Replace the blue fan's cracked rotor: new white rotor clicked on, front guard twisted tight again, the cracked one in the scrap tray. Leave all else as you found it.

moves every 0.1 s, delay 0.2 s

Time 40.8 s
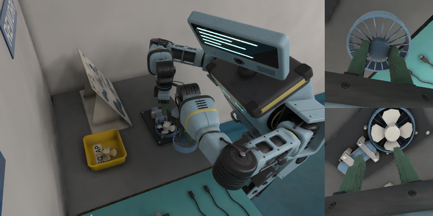C538 R501686484500600500492500400046e498645562 L520683435501600500579499438031e543638366

R488500549500500500500 L479504548500482501500
R487499550 L480503546501482501500
R488498548 L482504541501483501500e491498541
R489498544 L484507533500484501500e494498536
R490498540 L487509526500485501500e496502528
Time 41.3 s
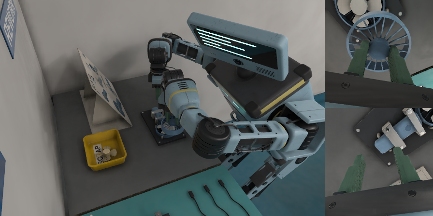C538 R494685509500600500492500400046e511647582 L509684459501600500594499465031e535637387

R491499535500500500500 L493513516500487500500e498504516
R492499529 L498515506500490500500e499506504
R494499522 L500510500501495501500
R495499517
R498500509
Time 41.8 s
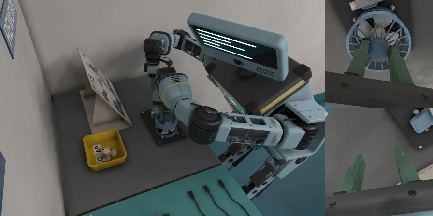C538 R488684529500600500493500400046e525649594 L504689471500600500599500490031e533638400

R499500503 L500500501500500499500
R500500500
hold
L500500499
L500505500
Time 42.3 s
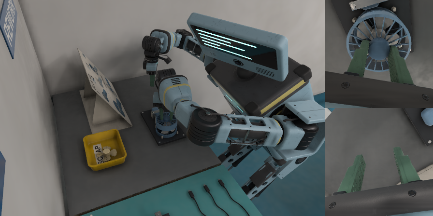C538 R487684534500600500493500400046e528649596 L504690470500600500600500491031e533639399

L500511500
L500513500
L500511500
L500508500
L500506500
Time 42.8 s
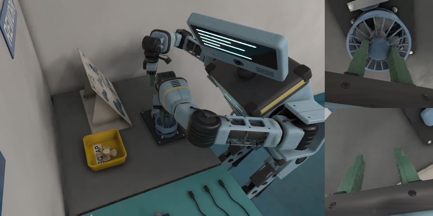C538 R487684534500600500492500400046e528649596 L504694470500600500600500491031e532641399

L500505500
L501504500500501500500
L500503500500507500500
L500503500500517500500
L500503500500531500500
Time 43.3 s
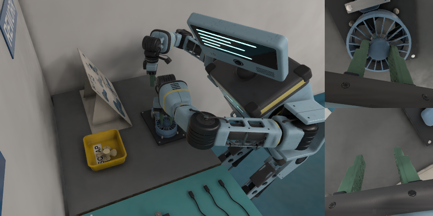C538 R487684534500600500492500400046e528649596 L504697470500600500600500491031e532642399

L500503500500542500500e500503499
L500503500500547500500
L500503500500548500500
L500503500500548500500e500503499
L500502500500548500500
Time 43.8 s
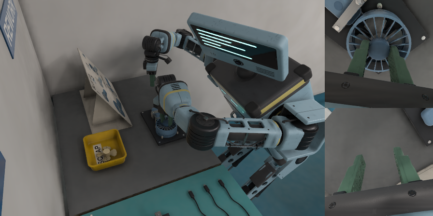C538 R487684534500600500492500400046e528649596 L504697470500600500577500436031e532644399

L500502500500549500500
L500502500501548500500e499503501
L500502500501548500500
L500502500500548500500
L500502500501549500500
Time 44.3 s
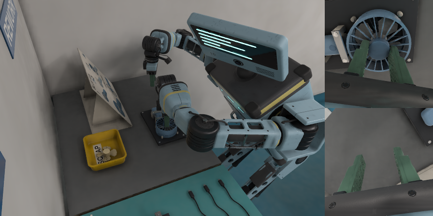C538 R487684534500600500492500400046e528649596 L504697470500600500497500400031e532645399

L500502501501549499500e500502500
L500502501500548499500
L500502500501549500500
L500502500501548500500
L500502500500546499500e500500501
